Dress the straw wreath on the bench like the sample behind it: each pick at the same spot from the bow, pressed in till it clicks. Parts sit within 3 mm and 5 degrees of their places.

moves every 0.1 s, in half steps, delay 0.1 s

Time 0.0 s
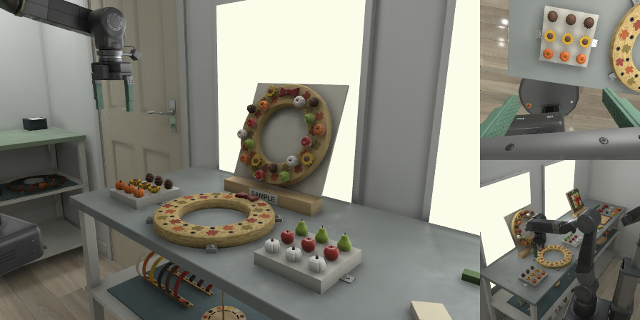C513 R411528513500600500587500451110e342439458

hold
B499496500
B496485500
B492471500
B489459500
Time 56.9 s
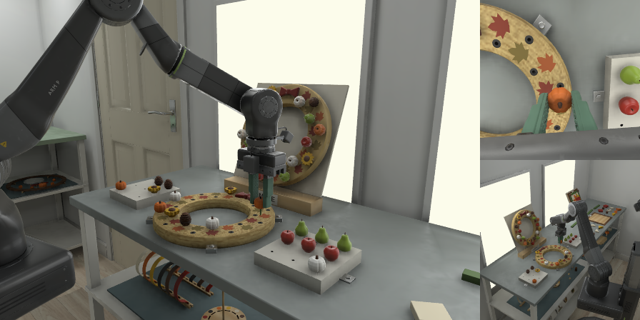C513 R512579456500600500573500431029e437465445

hold
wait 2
R496498500
hold
hold
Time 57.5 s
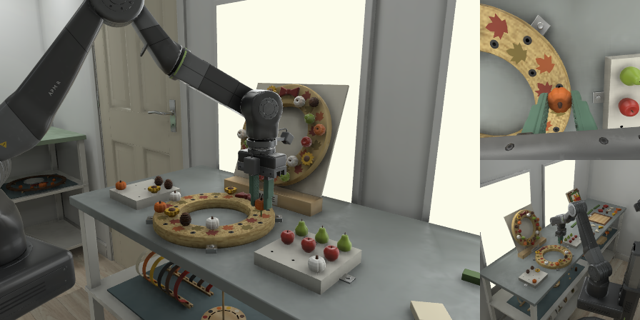C513 R512579456500600500573500431029e438466445

hold
R496508498
R496518498
R496528498
R498530498
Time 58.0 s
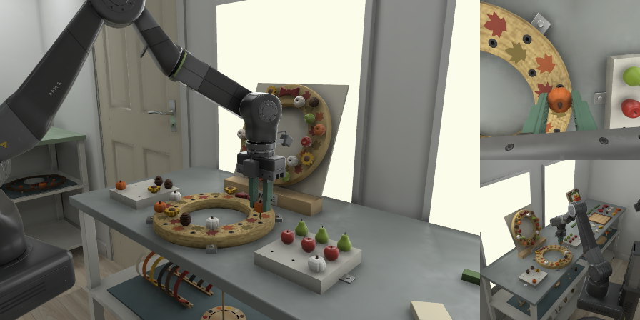C513 R511582456500600500573500431029e439466445

R498532498
R498528500
R496520500
hold
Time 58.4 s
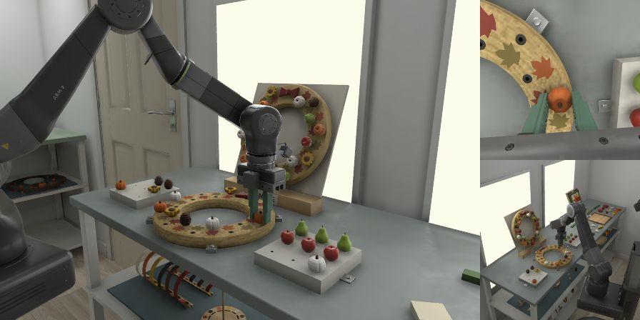C513 R511588456500600500573500431029e441469446

R498504500
R498496500
R498494500
hold
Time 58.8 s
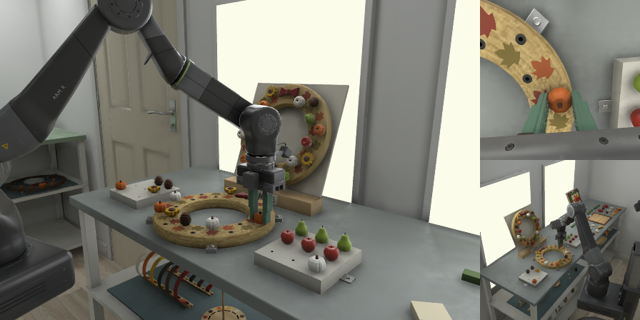C513 R511588456500600500573500431029e441469446

hold
R498494500500500500511
hold
hold
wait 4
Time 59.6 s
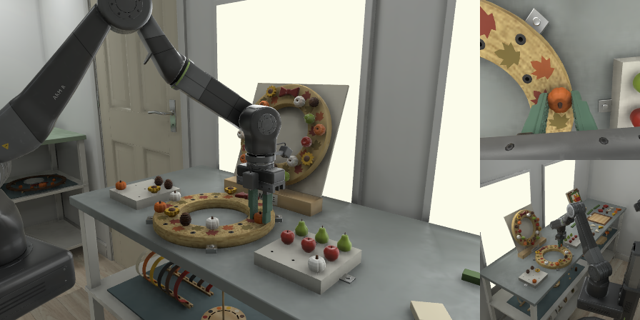C513 R511588456500600500572499431029e441469446

hold
R496486498
R496464498
R503452488
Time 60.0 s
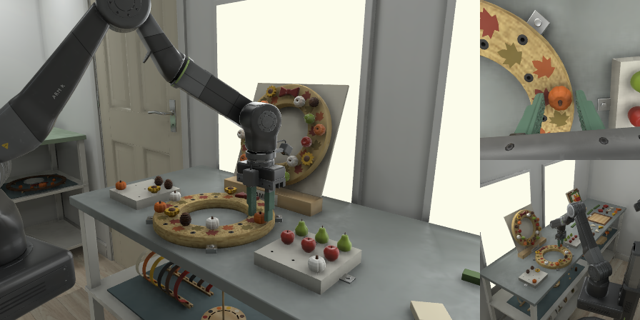C513 R511585456500600500572500431040e440468446

R517458470
R532472449
R544486428
R551496417
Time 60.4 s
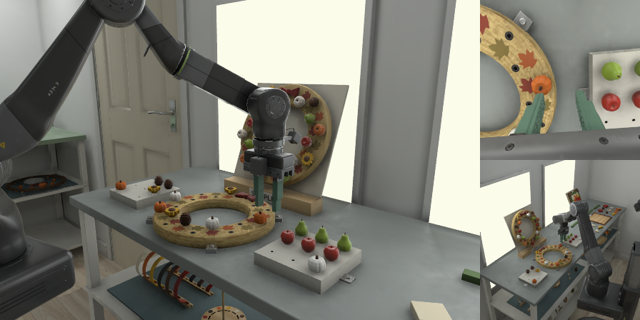C513 R517578448500600500573500431040e440466442

R553498415
R549500417
R547502422
R538508434
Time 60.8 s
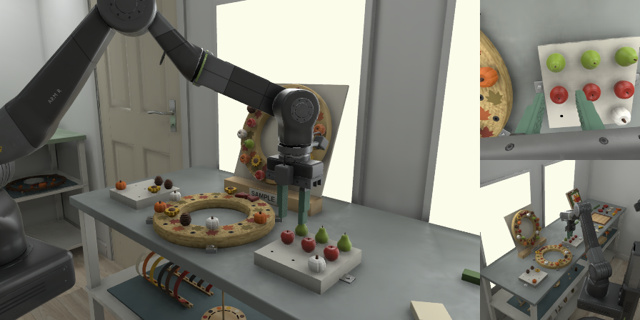C513 R528578429500600500573500431040e447471433

R526518456
R512516477
R503506490
hold
